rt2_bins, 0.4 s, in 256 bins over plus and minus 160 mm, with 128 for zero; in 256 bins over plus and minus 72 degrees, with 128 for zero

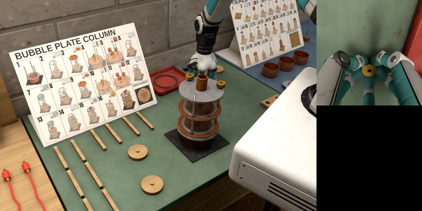R 557 -345 19, 0 0 -100, 47 -88 0, 21, tips 0 -18 146, 18 -5 147, 11 15 147, -11 15 146, -17 -6 147. Base. Camera 38 544 679, 51 -62 -60, -77 -64 0

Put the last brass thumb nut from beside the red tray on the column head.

0 128 128 142 128 128 128 245 128 128 128 128 128 128 128 128 128 128 128 128 128 128 128 128 128 128
